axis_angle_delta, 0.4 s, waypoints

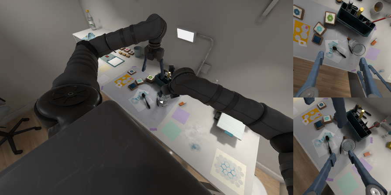R 424 231 197, 29 41 -86, 87 -50 6, 44. L 469 372 248, 0 0 -100, 21 -98 0, 124. Camera 74 51 658, 43 41 -80, 69 -72 0

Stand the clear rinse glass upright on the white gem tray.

done
